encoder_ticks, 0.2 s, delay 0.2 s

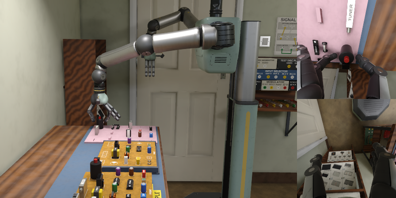R joints -18 119 14 128 -68 18 49, 390 -396 1023, 0 0 -100, 0 100 0, 126, tips 0 -75 145, 23 74 147, 0 74 147, -23 74 147. L joints 85 -5 -120 36 -67 20 -43, 660 51 817, 0 0 -100, 100 1 0, 48, tips 0 33 145, 23 -99 132, 0 -32 146, -23 -103 129. Torso joints 749. Base. Camera 410 1599 1237, -1 -98 -19, -100 0 1
1846,3397,2213,3503,1269,2250,2610,126,0,-75,145,23,74,147,0,74,147,-23,74,147,3011,1987,684,2453,1284,2276,1557,48,0,33,145,23,-99,132,0,-32,146,-23,-103,129,749,0,0,2048

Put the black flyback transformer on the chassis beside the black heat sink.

1846,3397,2213,3503,1269,2250,2610,126,0,-75,145,23,74,147,0,74,147,-23,74,147,3011,1987,684,2453,1284,2276,1557,35,0,27,145,23,-103,129,0,-25,146,-23,-103,129,749,0,0,2048
